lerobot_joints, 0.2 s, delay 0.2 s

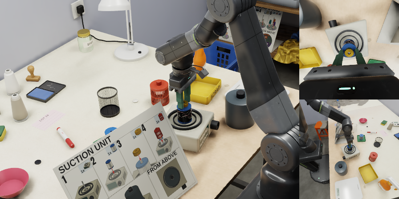R joints 8 35 91 0 54 166, 517 -128 155, 0 0 -100, -10 99 0, 37. Torso joints 421. Camera -373 1040 1157, 56 -62 -56, -78 -63 -8
{"j1.pos": 7.8, "j2.pos": 35.3, "j3.pos": 90.8, "j4.pos": 0.1, "j5.pos": 53.9, "j6.pos": 166.3, "grip.pos": 34, "t1.pos": 420.9}

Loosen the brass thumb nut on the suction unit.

{"j1.pos": 7.8, "j2.pos": 35.3, "j3.pos": 90.8, "j4.pos": 0.1, "j5.pos": 54.0, "j6.pos": 166.9, "grip.pos": 0, "t1.pos": 420.9}
